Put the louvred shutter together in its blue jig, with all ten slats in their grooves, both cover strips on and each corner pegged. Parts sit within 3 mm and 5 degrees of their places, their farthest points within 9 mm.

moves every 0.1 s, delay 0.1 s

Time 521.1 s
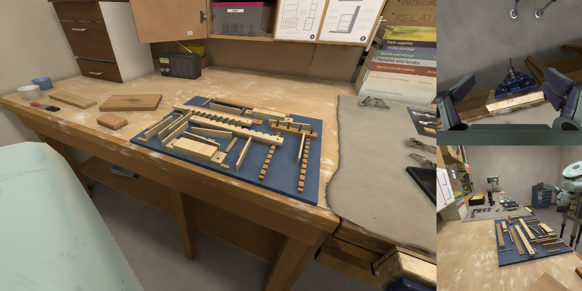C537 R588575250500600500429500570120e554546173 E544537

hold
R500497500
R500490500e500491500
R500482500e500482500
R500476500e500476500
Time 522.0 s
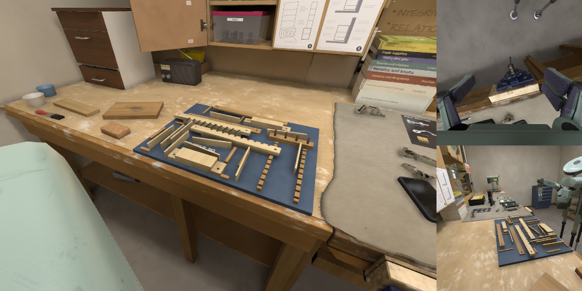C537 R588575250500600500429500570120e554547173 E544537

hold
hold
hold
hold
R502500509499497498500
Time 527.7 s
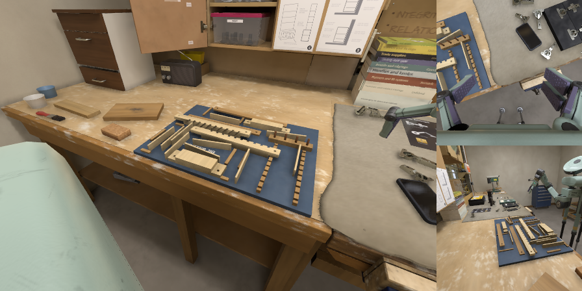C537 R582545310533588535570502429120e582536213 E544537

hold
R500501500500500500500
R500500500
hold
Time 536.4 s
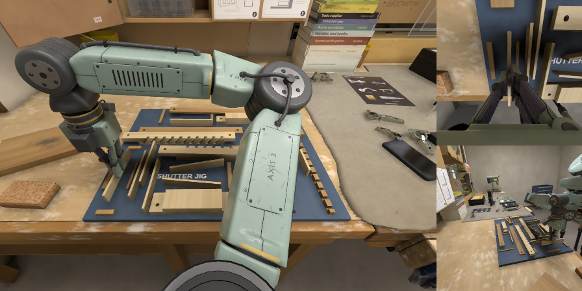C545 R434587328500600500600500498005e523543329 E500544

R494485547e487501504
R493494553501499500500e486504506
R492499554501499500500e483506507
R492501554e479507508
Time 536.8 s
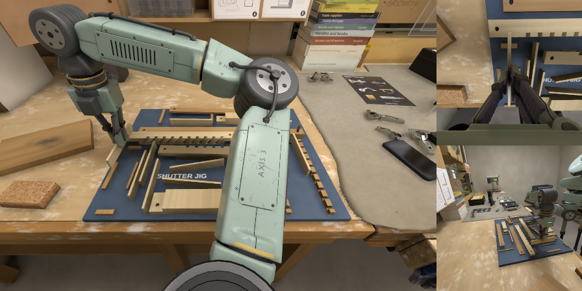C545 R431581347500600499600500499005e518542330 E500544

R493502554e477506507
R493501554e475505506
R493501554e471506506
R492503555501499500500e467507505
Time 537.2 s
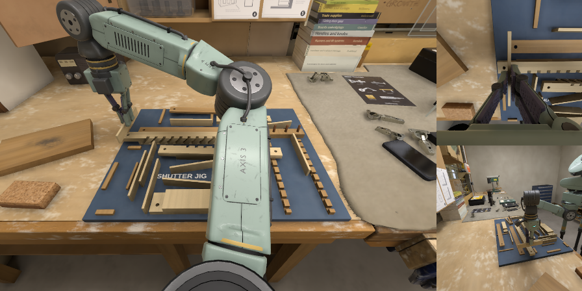C545 R428581369500600498600500499005e508544333 E500544

R492508553e464508504
R493518547e468512504
R494527539
R497528523
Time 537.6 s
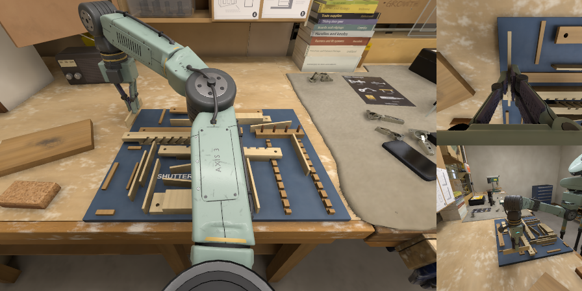C545 R425586389500600498600500500005e493548335 E500544

R498523510
R500513502
R500505501
hold
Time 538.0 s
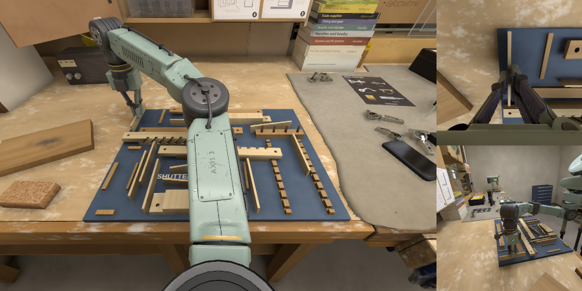C545 R425594394500600499600500500005e490553336 E500544

hold
R499503499
R499505499500499500500
R499506499
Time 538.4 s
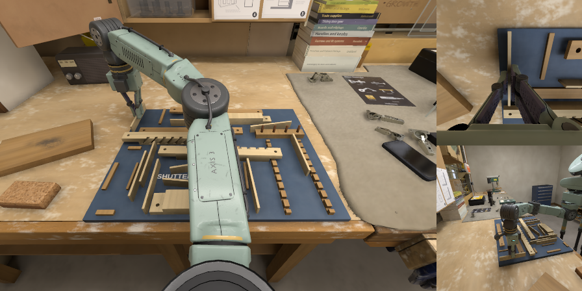C545 R424594394500600499600500500005e491554336 E500544

R500504500
hold
hold
hold
R500501500500500500510
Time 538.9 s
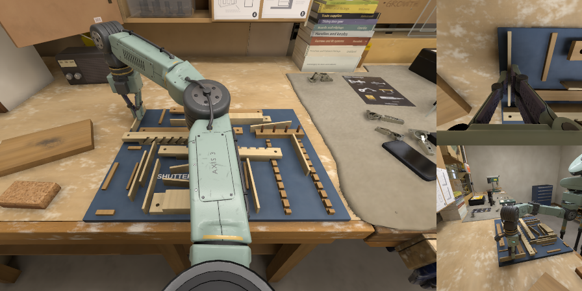C545 R424596394500600499600500501005e491555337 E500544

R500501500500500500508
hold
hold
hold
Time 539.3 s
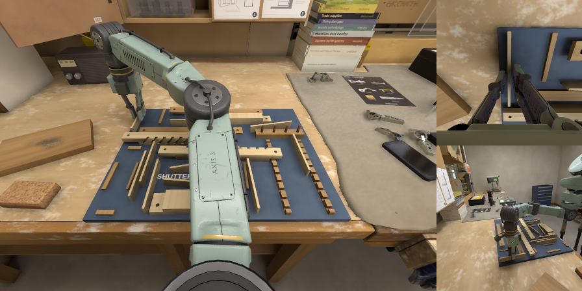C545 R424596394500600500600500501014e491555337 E500544

hold
R500491500
R501484498500501500540
R507480488500506500540e512486496
R515483477500512500540
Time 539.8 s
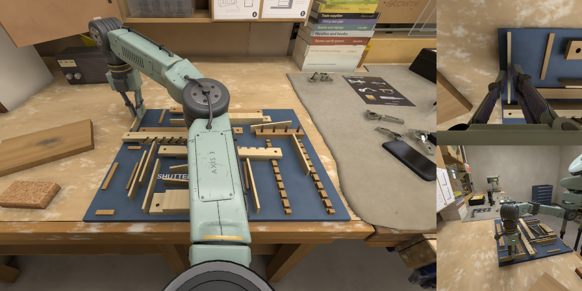C545 R424593393500600500600500500015e491553336 E500544

R522489469500517500538
R524496465500519500500
R525500463500520500500e546492492
R525500463499520500500e542491490
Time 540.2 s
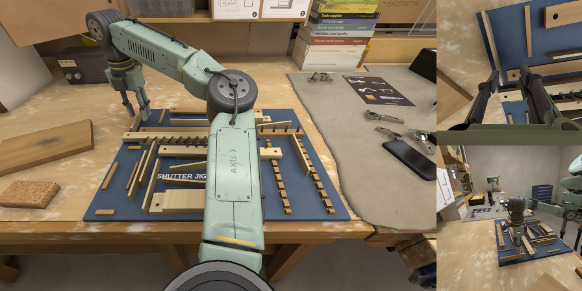C545 R432588382500600500598500479045e506549334 E500544

R524500463499520500500e538492489
R524501463499520500500e537493487
R525500462499520500500e536492485
R525500463499520500500e534491483
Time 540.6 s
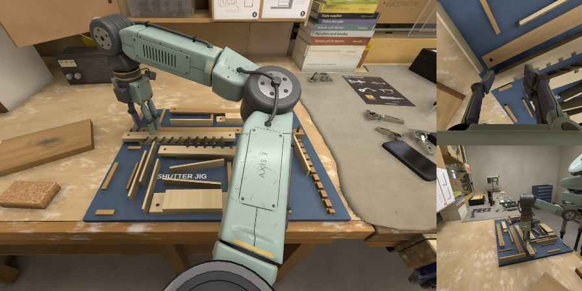C545 R442588367500600501588501453058e523545330 E500544

R524500463499520500500e533490481
R524501463498519500500e531493481
R524500462499520500500e530503485
R525500462499520500500e530508486
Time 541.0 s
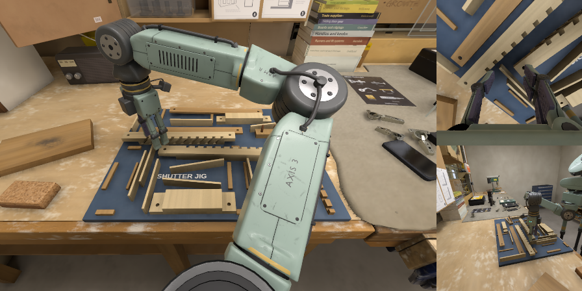C545 R452588352500600501572501431058e536541322 E500544

R525500464499520500500e528502482
R524500464499520500500e528495477
R524500463499520500500e527492474
R525500462499520500500e527495473
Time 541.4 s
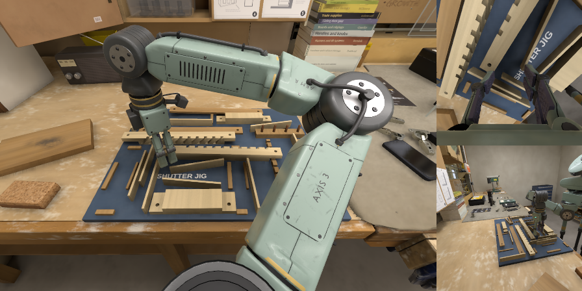C545 R462588337500600501549501413058e548542314 E500544

R525500462499520500500e525505478
R524500462499520500500e525510480
R525500463499520500500e524506475
R524501465499519499500e523499470
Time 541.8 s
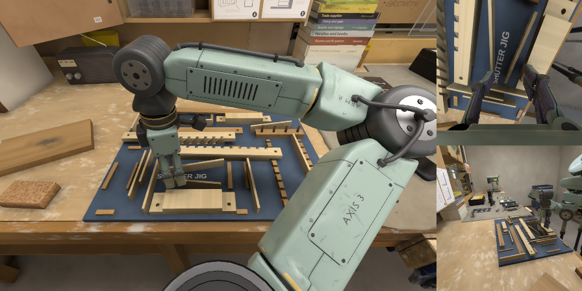C545 R472588321499600501523501403058e559543305 E500544

R518504473499514500500e518498473
R511507482499509500500
R506506491499505500500
hold
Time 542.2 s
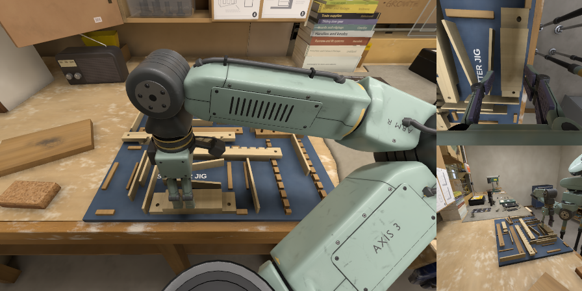C545 R479589310500600501503501400058e567543294 E500544

hold
hold
R500504500
R499508500
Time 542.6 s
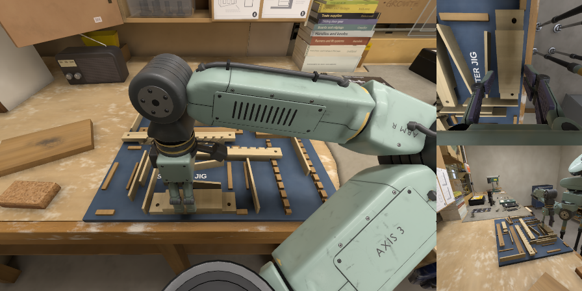C545 R480590309500600500501500400058e568543293 E500544

R499511500
R500512500
R500511500
R500509500
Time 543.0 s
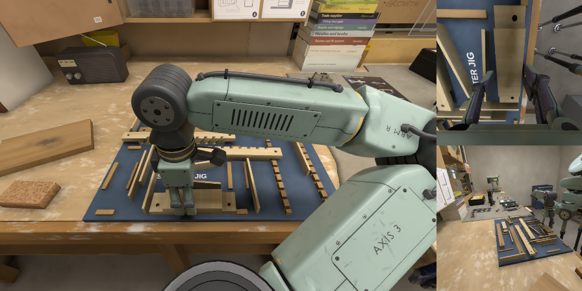C545 R480594309500600500501500400058e568544294 E500544

R500505500
hold
hold
R500500500500500500479
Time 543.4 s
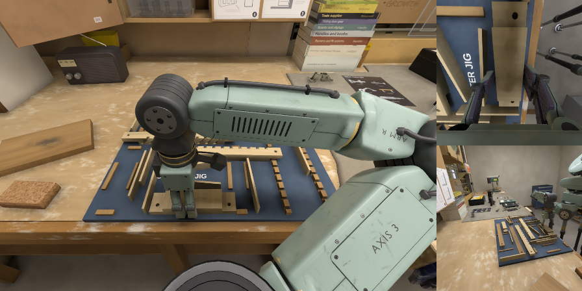C545 R480596309500600500501500400058e568545294 E500544

hold
hold
hold
hold
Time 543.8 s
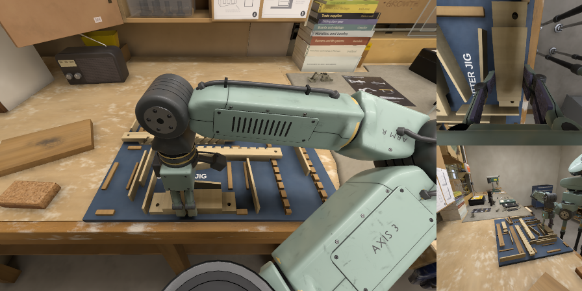C545 R480596309500600500501500400050e568545294 E500544

hold
hold
hold
R500492500
R500483500
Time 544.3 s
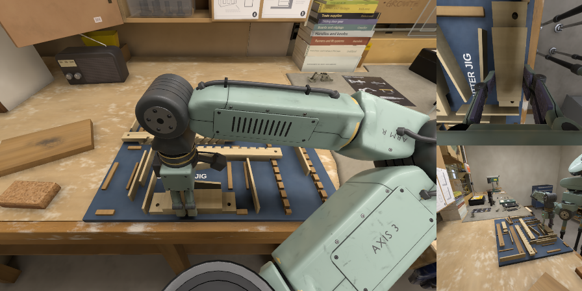C545 R480596309500600500501500400049e568545294 E500544

R498472501500502500500e495486497
R495469503500505500500e491482499
R488478506500511500500e487489511
R482492509500516500500e483494519
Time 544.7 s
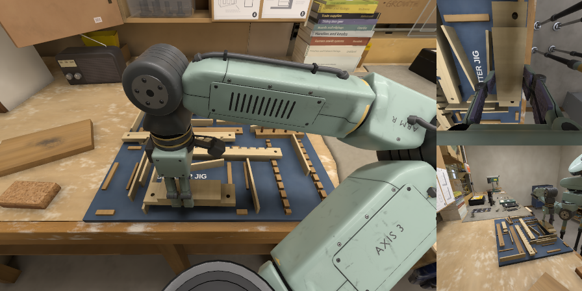C545 R478586310500600500496500400049e567541294 E500544

R479500511500519500500e481498523
R479500511501520500500e481497521
R479499510502520500500e481500523
R479500510501520500500e481499520
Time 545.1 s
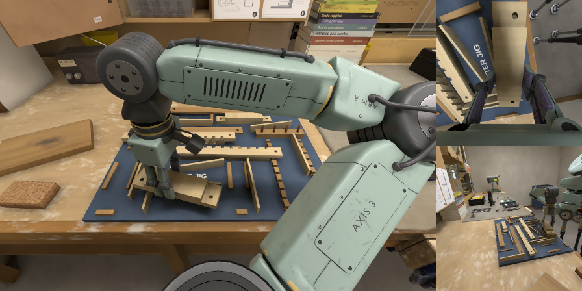C545 R470585314500600501470501405049e559539302 E500544

R478500511501520501500e480503522
R479500511501520500500e480500519
R479499510501519500500e479502520
R479499510501519500500e479501518
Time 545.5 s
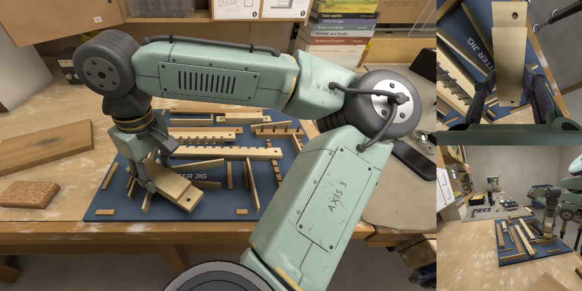C545 R461585318501600502444502417049e551539311 E500544

R479500510501519500500e478505519
R479500510501520500500e478501516
R479500510501520500500e478499513
R479499511501520500500e477501514
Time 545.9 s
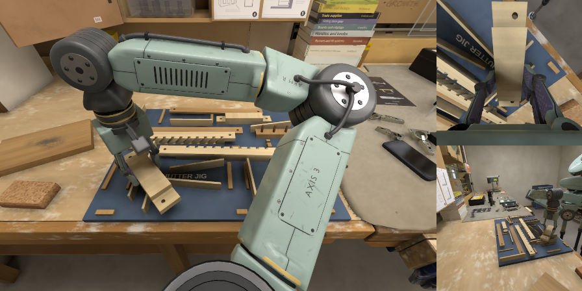C545 R453585323502600503423503436049e542540318 E500544

R479499510501520500500e477499512
R479499510501519500500e478494508
R479499510501519500500e477499510
R479500510501519500500e477503511
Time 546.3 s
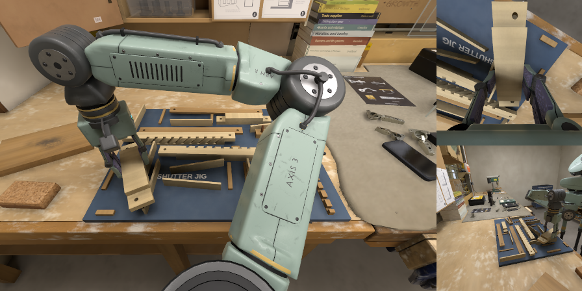C545 R444585327503600503408504460049e532539323 E500544

R479500511501519500500
R479501510501519499500e477500508
R481506509501519500500e478508511
R483514508500517500500e482510510
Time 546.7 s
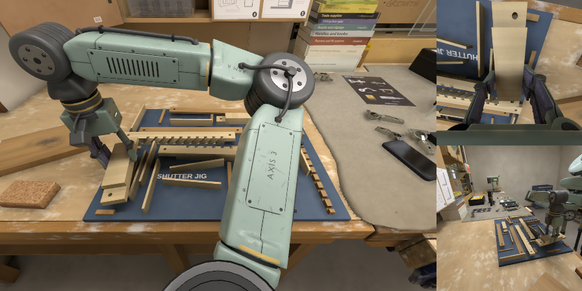C545 R435585331505600503401505487049e522539327 E500544

R489519506500511500500
R495519502
R500511500
hold
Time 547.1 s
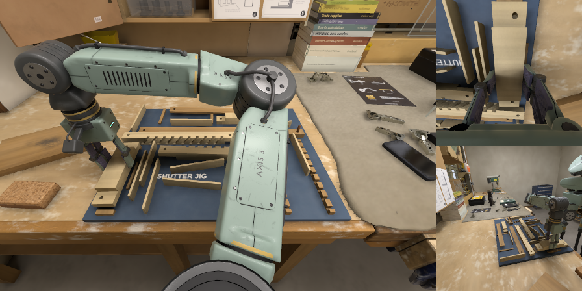C545 R431593333505600502400505500049e517543330 E500544

hold
hold
R500502500
R500504500
R499504499
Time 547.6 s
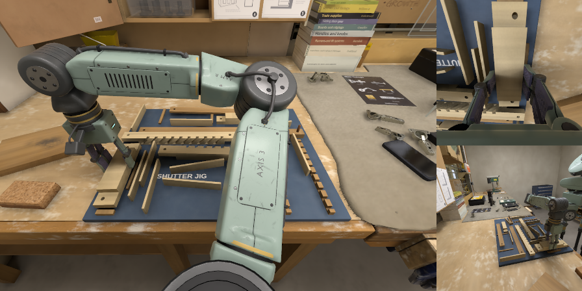C545 R431593333505600502400505500049e518543330 E500544

R498502498
R499502498499500501500
R500504499498500503500
R501505500498500504500
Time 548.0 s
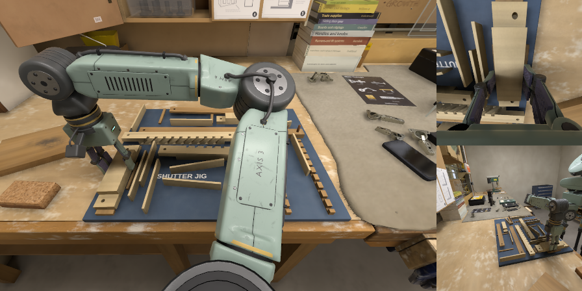C545 R431594333505600502400505500049e518544331 E500544

R501505501499500503500
R500503501
R500501500
hold
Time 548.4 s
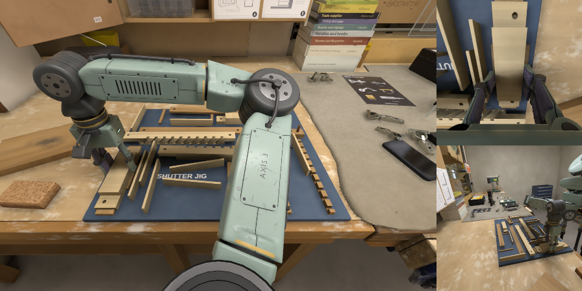C545 R431596333501600500400501500049e520547331 E500544

hold
R500501500500500500510
R500501500500500500508
hold
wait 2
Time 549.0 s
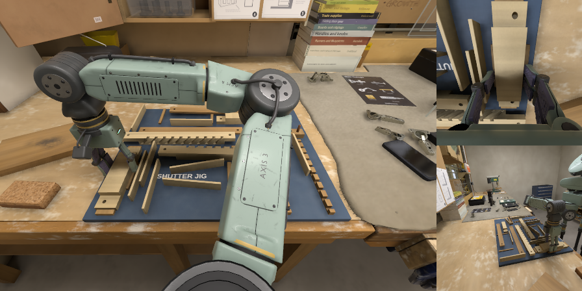C545 R431597333501600500400501500058e520547331 E500544

hold
R500492500
R501484500
R505474501500503500500
R512471503500507500482e509485491
